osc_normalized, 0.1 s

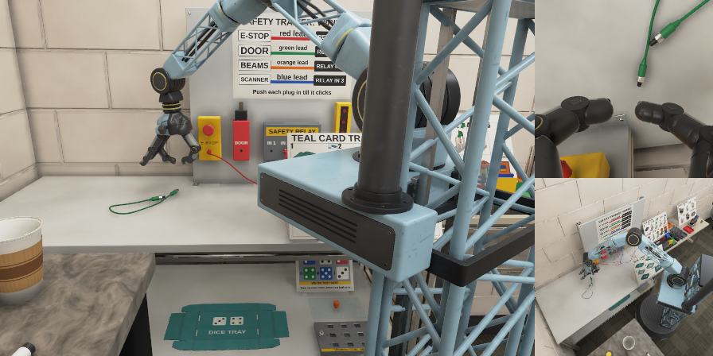R 855 93 120, 1 -8 -100, 76 65 -4, 22, tips 0 -23 158, 30 118 163, 0 22 160, -30 123 159. Camera -358 591 474, 77 -56 -30, -58 -81 1

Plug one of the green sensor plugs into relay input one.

[0.039, 0.027, -0.054, 0.035, -0.049, -0.035, 0.71, 0.000, 0.000, 0.000, 0.000, 0.000, 0.000, 0.000, 0.000, 0.000, 0.000, 0.000, 0.000]
